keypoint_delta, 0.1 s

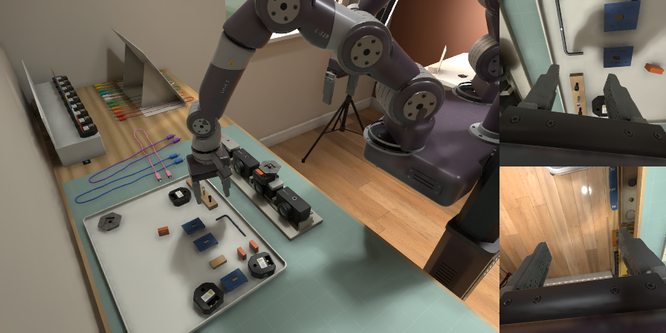R 281 436 916, 0 100 0, -82 0 -57, 94. L -96 560 596, 1 100 1, -94 2 -35, 63. Base. Camera 657, 0 62 79, 100 0 0

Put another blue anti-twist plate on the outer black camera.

R500500500499500500499500500 L467520477502498483489501511 B500500500
